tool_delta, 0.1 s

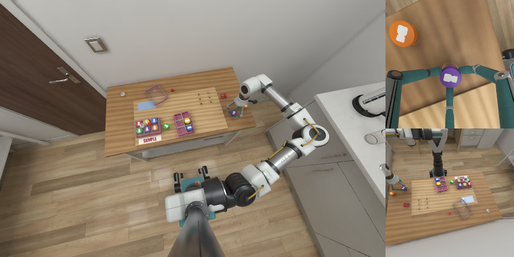R 303 853 453, 0 100 0, -66 0 -75, 36, tips 0 -23 199, 22 13 199, -22 13 199. Base. Camera 895, 0 93 36, 100 1 0

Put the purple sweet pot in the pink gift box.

R500500496500500500485t500508498i490494497m510495497 B500500500
